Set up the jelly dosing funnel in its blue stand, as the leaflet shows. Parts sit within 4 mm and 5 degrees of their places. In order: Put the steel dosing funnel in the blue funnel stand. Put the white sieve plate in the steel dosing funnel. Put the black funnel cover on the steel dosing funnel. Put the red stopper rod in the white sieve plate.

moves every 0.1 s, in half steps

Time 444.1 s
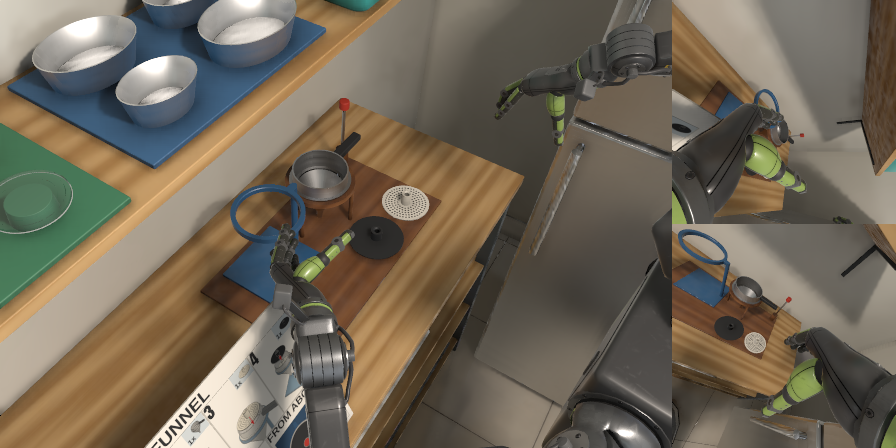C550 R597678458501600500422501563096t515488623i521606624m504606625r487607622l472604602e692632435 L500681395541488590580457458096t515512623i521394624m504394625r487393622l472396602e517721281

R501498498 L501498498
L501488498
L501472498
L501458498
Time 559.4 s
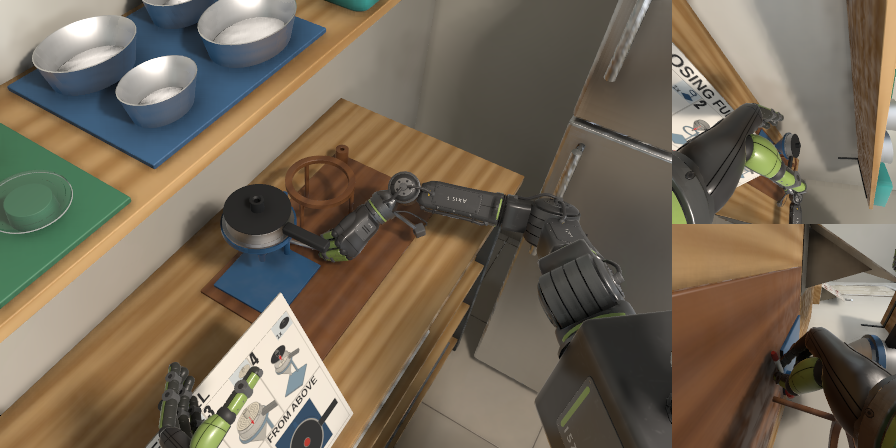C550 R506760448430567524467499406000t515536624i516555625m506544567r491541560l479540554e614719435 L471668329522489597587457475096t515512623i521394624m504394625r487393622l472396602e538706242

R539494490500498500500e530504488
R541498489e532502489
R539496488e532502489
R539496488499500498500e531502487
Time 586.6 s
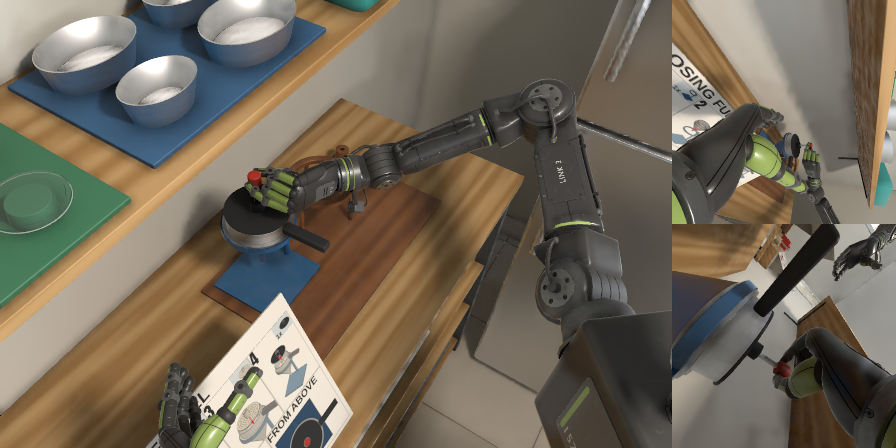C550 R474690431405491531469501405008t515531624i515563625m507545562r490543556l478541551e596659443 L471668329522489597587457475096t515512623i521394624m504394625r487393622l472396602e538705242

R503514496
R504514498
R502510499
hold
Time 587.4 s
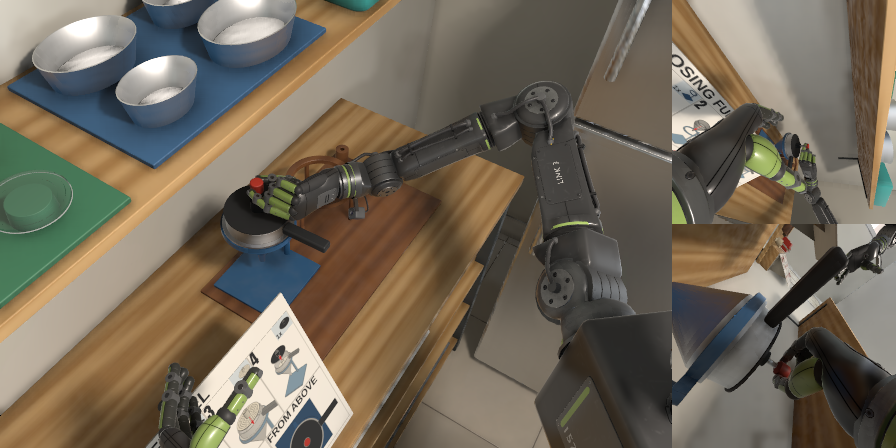C550 R476693430405491531469501405009t515530624i515563625m507545562r490543556l478541551e596660444 L471669329522489597587457475096t515512623i521394624m504394625r487393622l472396602e538705242

R543492483t500498500i500502500
R560486477t500496500i500504500
R575470472t500490500i500510500m500500502r500499502l500499501
R579460470t500485500i500515500m500499507r501497503l501497503
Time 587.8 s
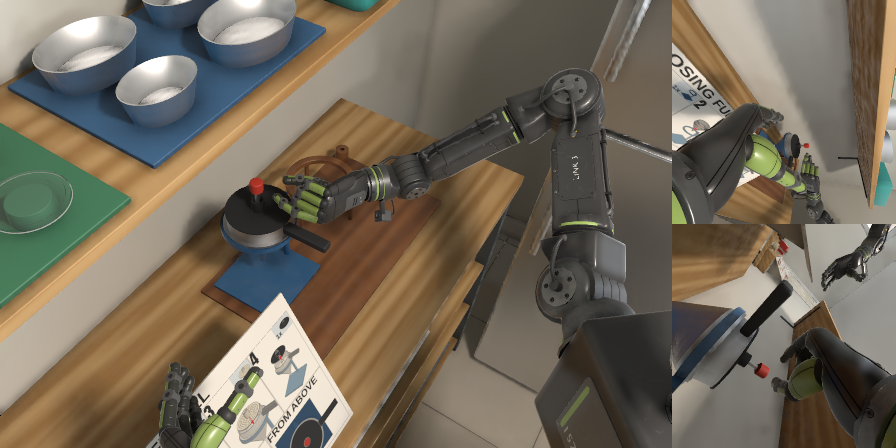C550 R489689426405491531469501405019t515523624i515570625m507545564r490542557l478541552e604651441 L472668329522489597587457475096t515512623i521394624m504394625r487393622l472396602e538705242

R572456474m500499508r500499505l501498505
R563460478m499499507r500499503
R548470483m499500505r500501505l500500502
R532480489i500501500l500500502
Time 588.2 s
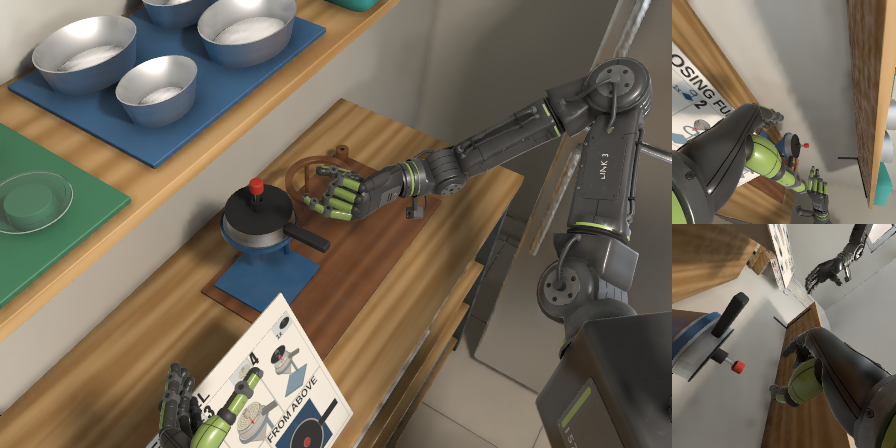C550 R501682422405491531469501405033t515514624i515580625m506544573r490541562l478539556e616641433 L472668329522489597587457475096t515512623i521394624m504394625r487393622l472396602e538705242

R517488494m500500502
Rr500500502
Rl500500502
Rr500499501
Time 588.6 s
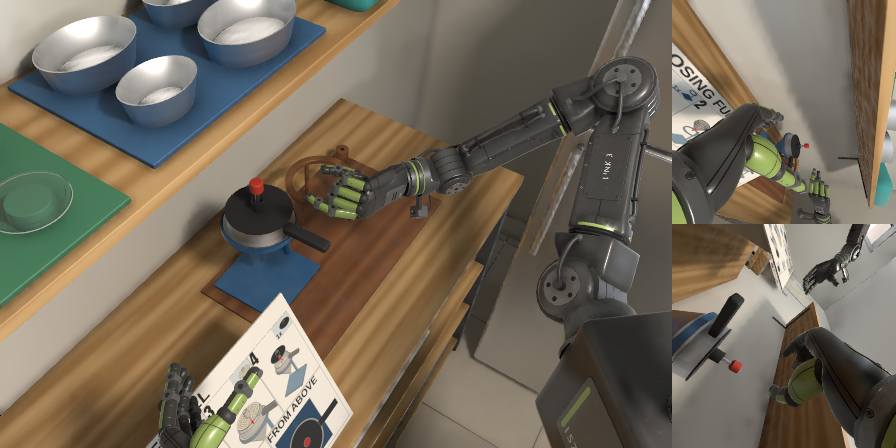C550 R502682421405491531469501405033t515514624i515580625m506543574r490541565l478539558e618640432 L471668329522489597587457475096t515512623i521394624m504394625r487393622l472396602e538705242

Rr500499501
Rl501500501
hold
hold
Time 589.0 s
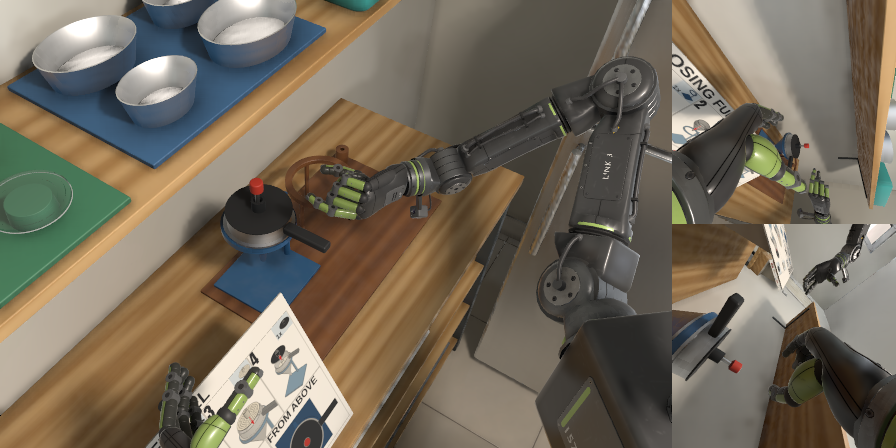C550 R502682421405491531469501405033t515514624i515580625m506543574r490540566l479539559e618640432 L471668329522489597587457475096t515512623i521394624m504394625r487393622l472396602e538705242

hold
hold
hold
hold
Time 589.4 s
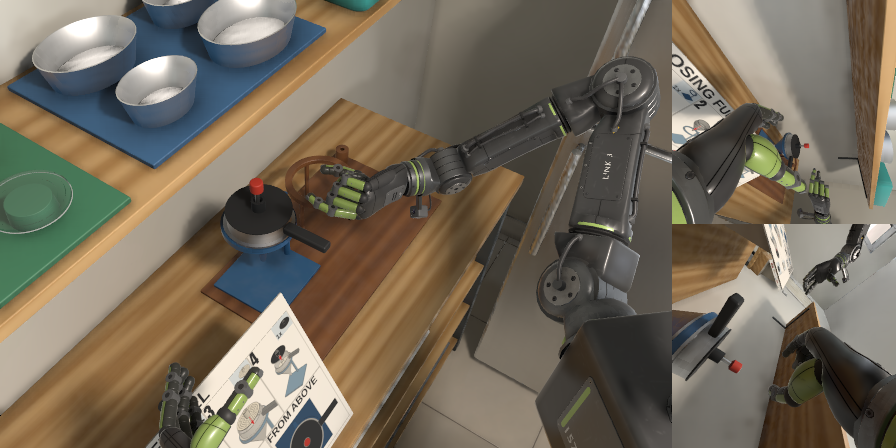C550 R502682421405491531469501405033t515514624i515580625m506543574r490540566l479539559e618640432 L471668329522489597587457475096t515512623i521394624m504394625r487393622l472396602e538705242

done
